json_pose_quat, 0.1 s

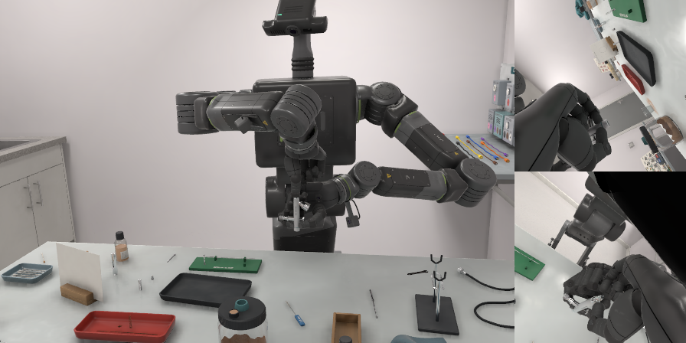R 440 -36 216, -6 1 -100, -98 18 6, 8, tips 18 31 107, 18 64 108, 6 43 74, -10 40 66, -22 39 59. L 450 -46 151, 92 -34 -22, 34 94 0, 0, tips 18 -35 106, 19 -55 108, 7 -45 62, -11 -43 55, -23 -42 51. Base. Camera 1378 -71 502, -97 -5 -24, -4 100 -4
{"right": {"position": [0.440, -0.036, 0.216], "rotation": [0.022, 0.642, -0.766, -0.022], "gripper": 0.008, "thumb": [0.018, 0.031, 0.107], "index": [0.018, 0.064, 0.108], "middle": [0.006, 0.043, 0.074], "ring": [-0.010, 0.040, 0.066], "little": [-0.022, 0.039, 0.059]}, "left": {"position": [0.450, -0.046, 0.151], "rotation": [0.616, 0.137, 0.768, -0.109], "gripper": 0.000, "thumb": [0.018, -0.035, 0.106], "index": [0.019, -0.055, 0.108], "middle": [0.007, -0.045, 0.062], "ring": [-0.011, -0.043, 0.055], "little": [-0.023, -0.042, 0.051]}, "base": [0.000, 0.000, 0.000]}

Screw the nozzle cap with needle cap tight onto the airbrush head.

{"right": {"position": [0.439, -0.037, 0.216], "rotation": [0.024, 0.742, -0.670, -0.014], "thumb": [0.018, 0.030, 0.106], "index": [0.018, 0.063, 0.108], "middle": [0.006, 0.044, 0.074], "little": [-0.021, 0.039, 0.059]}, "left": {"thumb": [0.019, -0.055, 0.094], "index": [0.024, -0.035, 0.090], "little": [-0.022, -0.042, 0.050]}}
